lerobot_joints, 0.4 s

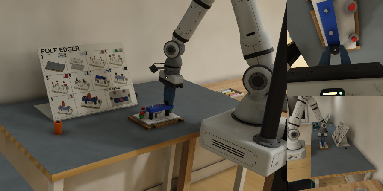R joints -19 18 137 0 25 122, 391 111 86, 0 0 -100, 97 -24 0, 22. Torso joints 510. Base. Camera -563 1262 614, 65 -68 -33, -70 -71 8
{"j1.pos": -18.5, "j2.pos": 18.0, "j3.pos": 137.2, "j4.pos": -0.2, "j5.pos": 24.8, "j6.pos": 122.3, "grip.pos": 20, "t1.pos": 509.8, "forward.pos": 0.0, "left.pos": 0.0, "turn_left.pos": 0.0}

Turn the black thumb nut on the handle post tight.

{"j1.pos": -18.5, "j2.pos": 18.0, "j3.pos": 137.2, "j4.pos": -0.2, "j5.pos": 24.8, "j6.pos": 128.3, "grip.pos": 0, "t1.pos": 509.8, "forward.pos": 0.2, "left.pos": 0.0, "turn_left.pos": 0.0}
